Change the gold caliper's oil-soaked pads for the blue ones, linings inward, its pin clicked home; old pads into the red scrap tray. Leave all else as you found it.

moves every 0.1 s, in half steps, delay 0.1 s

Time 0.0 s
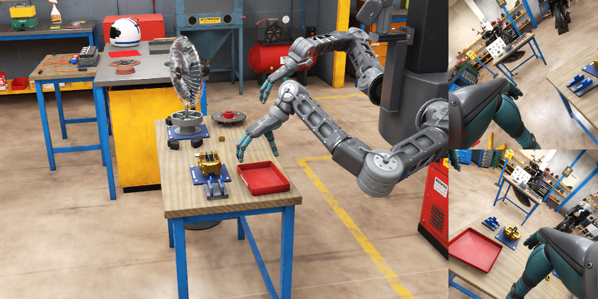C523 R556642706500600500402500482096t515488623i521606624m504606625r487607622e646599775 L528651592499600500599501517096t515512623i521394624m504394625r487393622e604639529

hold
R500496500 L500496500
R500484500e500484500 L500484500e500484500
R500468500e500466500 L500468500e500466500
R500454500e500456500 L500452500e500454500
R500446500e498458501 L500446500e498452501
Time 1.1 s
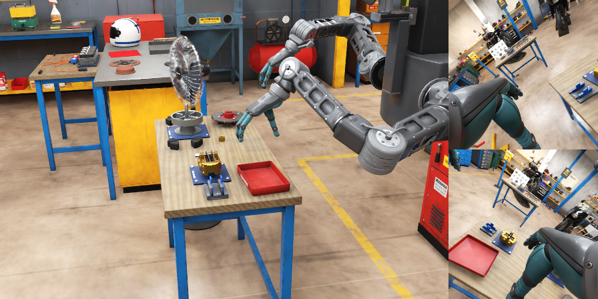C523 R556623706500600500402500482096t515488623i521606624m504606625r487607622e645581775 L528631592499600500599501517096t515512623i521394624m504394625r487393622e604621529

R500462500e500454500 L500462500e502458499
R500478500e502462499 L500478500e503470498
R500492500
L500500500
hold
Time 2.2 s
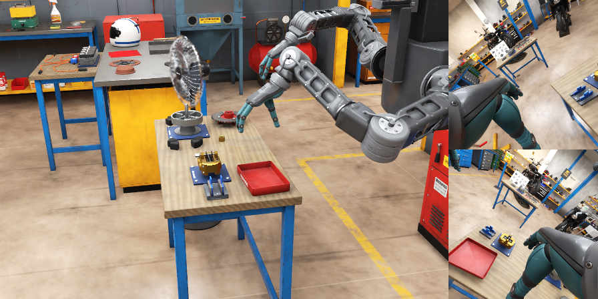C523 R555617704499600500402500480096t515488623i521606624m504606625r487607622e642574774 L529626589499600500598501518096t515512623i521394624m504394625r487393622e607614527

B500500546
B500500556
B500500564
B500500571
B500500575
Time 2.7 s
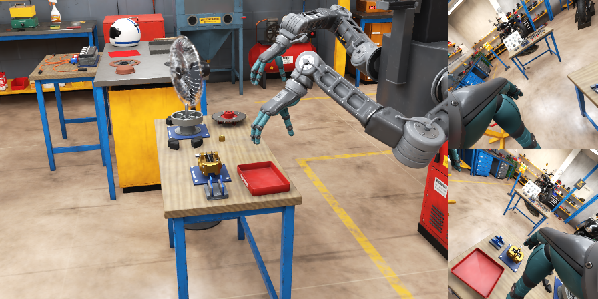C523 R544617681500600500408500462096t515488623i521606624m504606625r487607622e613574765 L541626563499600500593501537096t515512623i521394624m504394625r487393622e632614517

B500500578
B500500578
B500500576
B500500571
B500500565
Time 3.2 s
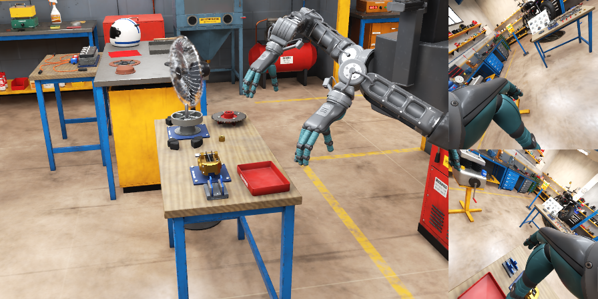C523 R537617644500600500422500437096t515488623i521606624m504606625r487607622e580574744 L568626530499600500578501562096t515512623i521394624m504394625r487393622e668614511

B500500557
B500500547
B500500535
B500500523
B500500511
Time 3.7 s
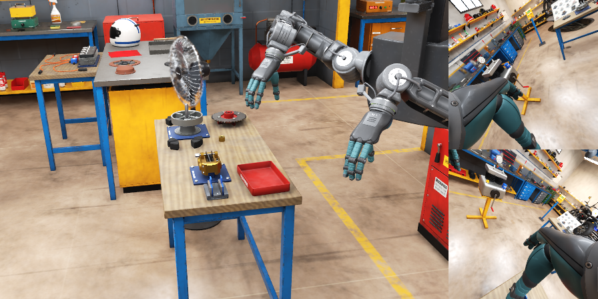C523 R538617620500600500435500424096t515488623i521606624m504606625r487607622e564574729 L589626514499600500566501575096t515512623i521394624m504394625r487393622e688614513

hold
hold
hold
hold
hold
Ri499500500m500496500
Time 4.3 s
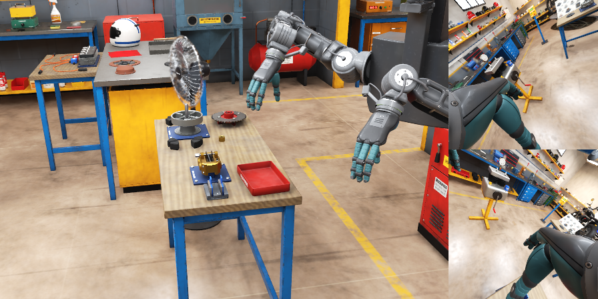C523 R539617619499600500436500424096t515488623i521606624m504606625r487607622e564574729 L590626513500600500565501576096t515512623i521394624m504394625r487393622e688614513

Ri497500500m500476497r500484501
Ri496500500m501449480r500456492
Ri495500500m502445456r502438465
Rm502466457r503452448
Rm501488473r502479458
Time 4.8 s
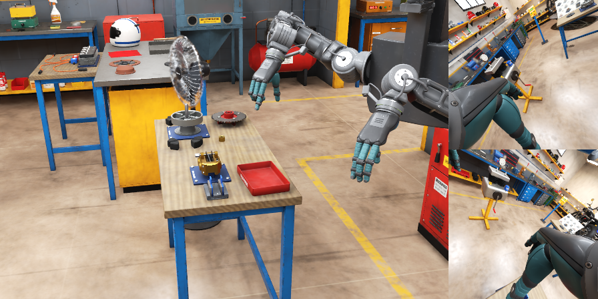C523 R539617619499600500436500424072t515488623i516605624m506546586r489543590e564574729 L590626513499600500565501576096t515512623i521394624m504394625r487393622e688614513

hold
Rm500499495r500499493
Rr500500495
hold
R492506506502498499500t500508502i500486502
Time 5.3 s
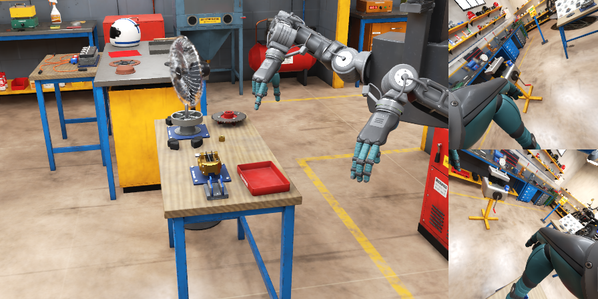C523 R539617619499600500436500424072t515488623i515605624m506544575r490540566e564574729 L590626513499600500565501576096t515512623i521394624m504394625r487393622e688614513

R473524524506490498500t500512502i500483502
R452540539510482497500t500511501i500485501
R443548547513478497500t500511500i500489500
R443548547513478497500t500509500i500489500
R443548547513478497500t500510500i500489500
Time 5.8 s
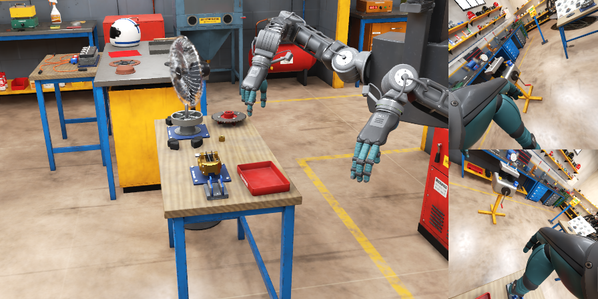C523 R527627628501600509448509415044t515504625i515583626m506544575r490540566e567574731 L590626513499600500565501576096t515512623i521394624m504394625r487393622e688614513

R444548548513478497500t500510500i500489500
R444550548513478497500t500509500i500495500
R444548546513480497500t500509500i500496500
R444548546513480497500t500500499
R445548547513478497500t500508499i501487498m500500498r500501499
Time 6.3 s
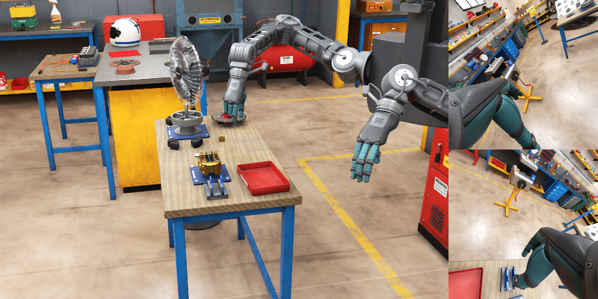C523 R512640641502598521466520408026t515517625i515573626m506544574r490540566e564578730 L590626513499600500565501576096t515512623i521394624m504394625r487393622e688614513

R445550547513478497500t500504500i500499500m500500499r500500501
R445550547512478496500m500500501r500500501
R445550547512478496500t500501500m500500501
R445548547513478497500
R445548547513478497500
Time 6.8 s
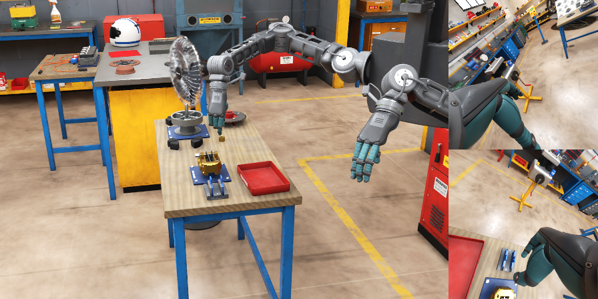C523 R497653654500595532487532406021t515521624i515572626m506544574r490540566e557586727 L590626513499600500565501576096t515512623i521394624m504394625r487393622e688614513

R445548547513480497500
R447548546513480497500
R447548546513478497500
R447550546513478497500
R449550545513480497500
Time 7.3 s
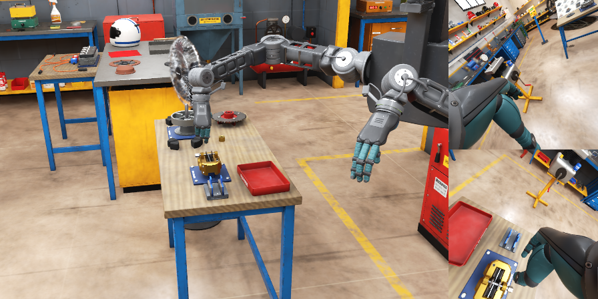C523 R482666667495591542506542410021t515521624i515572626m506544574r490540566e550598720 L590626513499600500565501576096t515512623i521394624m504394625r487393622e688614513

R457550543512482499500
R467550538509488498500
R481550535506494501500
R491544527
R497524515
